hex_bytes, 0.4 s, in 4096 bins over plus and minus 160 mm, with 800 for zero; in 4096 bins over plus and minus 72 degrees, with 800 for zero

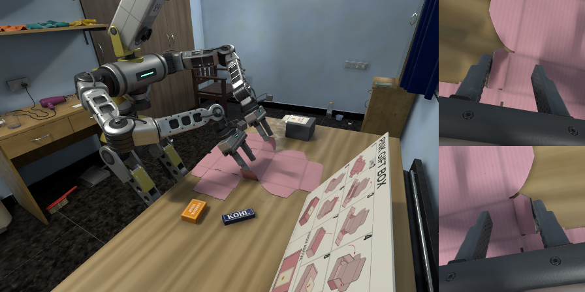R 76 451 667, 54 81 -22, -47 8 -88, 51. L 178 451 862, 49 81 -32, -46 -8 -89, 50. Base. Camera 528, -3 49 87, 100 6 0

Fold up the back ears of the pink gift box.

77A5F38B991E80C8C88B7777A0B8C96DE7FD7308BE800800800
